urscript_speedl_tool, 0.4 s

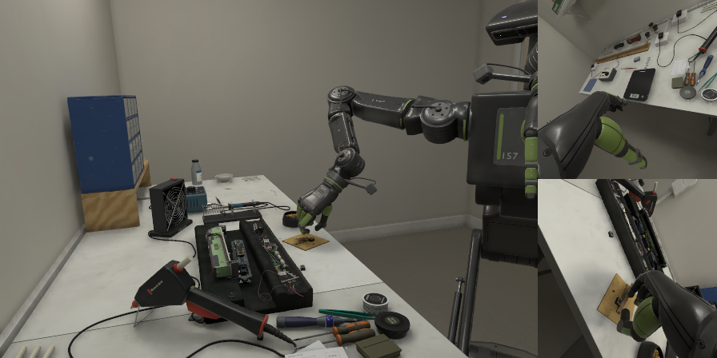R 100 383 1020, -21 95 23, -78 -3 -62, 12, tips 17 28 106, 18 66 107, 6 44 74, -10 40 66, -22 39 60. L 404 152 582, 0 100 0, 53 0 85, 96, tips 15 12 123, 21 -106 124, 4 -106 125, -13 -107 122, -28 -104 102. Camera 1167, -1 22 98, 100 5 0

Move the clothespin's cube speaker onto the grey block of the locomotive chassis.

speedl(in_tool([0.030, 0.008, 0.040, 0.00, 0.00, 0.00]), a=5) # right
rq_move(222) # right
set_thumb([0.000, 0.000, 0.000]) # right
set_index([0.000, 0.000, 0.000]) # right
set_middle([0.000, 0.000, 0.000]) # right
set_ring([0.000, 0.000, 0.000]) # right
set_little([0.000, 0.000, 0.000]) # right
speedl(in_tool([0.000, -0.001, 0.000, 0.00, 0.00, 0.00]), a=5) # left
rq_move(0) # left
set_thumb([0.000, 0.000, 0.000]) # left
set_index([0.000, 0.000, 0.000]) # left
set_middle([0.000, 0.000, 0.000]) # left
set_ring([0.000, 0.000, 0.000]) # left
set_little([0.000, 0.000, 0.000]) # left
